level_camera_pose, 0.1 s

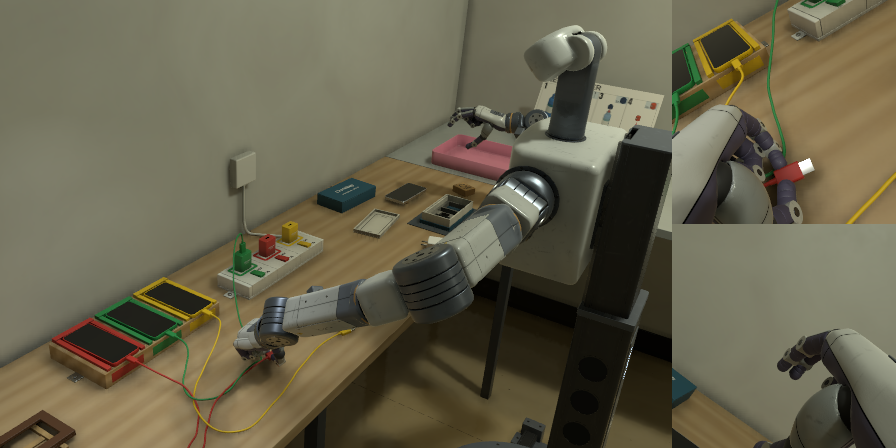R 404 673 2026, -66 70 27, -65 -71 27, 69, tips 15 5 124, 23 88 126, 6 89 125, -10 40 66, -22 40 59. L -91 879 1173, 19 95 24, 72 3 -69, 3, tips 17 -33 107, 18 -58 108, 6 -45 62, -10 -43 55, -22 -42 50. Base. Camera 894, 2 44 90, 100 -5 0
R601668757434570527435429527069t500500500i500500500m500500500r500500500l500500500 L477720543519595524572503431003t500500500i500500500m500500500r500500500l500500500 B500500500

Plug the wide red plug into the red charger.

R601668757434570527435429527068t499501500m500501500 L478719543519595524572503431000t501494497i501507497m500501501l501500500
